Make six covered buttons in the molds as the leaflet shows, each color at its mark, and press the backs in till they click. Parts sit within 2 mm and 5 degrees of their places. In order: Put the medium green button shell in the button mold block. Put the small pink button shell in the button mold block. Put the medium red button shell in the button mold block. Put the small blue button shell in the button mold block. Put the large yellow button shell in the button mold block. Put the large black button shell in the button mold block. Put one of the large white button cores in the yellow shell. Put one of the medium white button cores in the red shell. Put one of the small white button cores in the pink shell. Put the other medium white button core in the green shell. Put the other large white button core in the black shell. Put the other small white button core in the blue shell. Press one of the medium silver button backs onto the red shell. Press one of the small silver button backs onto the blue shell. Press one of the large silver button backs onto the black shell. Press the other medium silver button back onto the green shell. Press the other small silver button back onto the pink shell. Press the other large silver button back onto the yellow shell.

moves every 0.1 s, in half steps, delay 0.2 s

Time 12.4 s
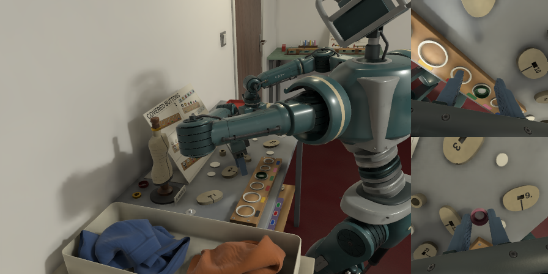C524 R543645580500600500589500546028e616573592 L522645508522597506477500597052e493578436

R505500445 L402500449512444481500
R505500445 L402500451513444482500e548504435
R504500446e496500496 L402500451516444481500e544508448
R505500445e486490488 L401500453517444484500e541508458
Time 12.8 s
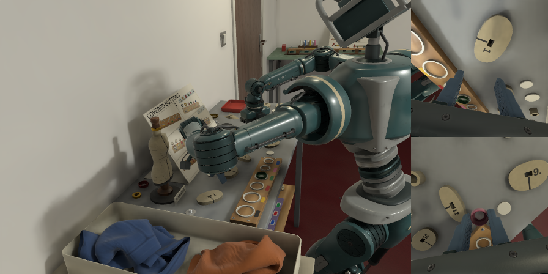C524 R544645570500600500589500546028e615571591 L504645498531593521444500583052e504578415

R505500445 L399498456518444487500
R505500445 L398500458520444487500
R504500446 L397500460521448490500
R505500445 L394500467516458495500
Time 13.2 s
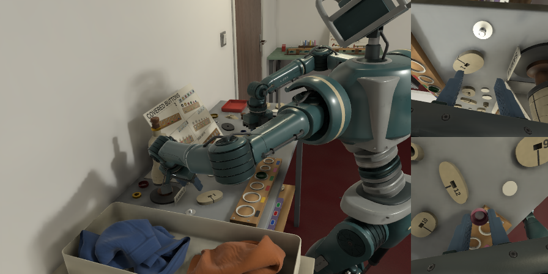C524 R545645558500600500589500546028e612570589 L483645487528585545415500553052e512579406

R505500445 L392500475513472497500
R504500446 L391500490507486499500
R504500448 L390500505
R504502455 L399500532
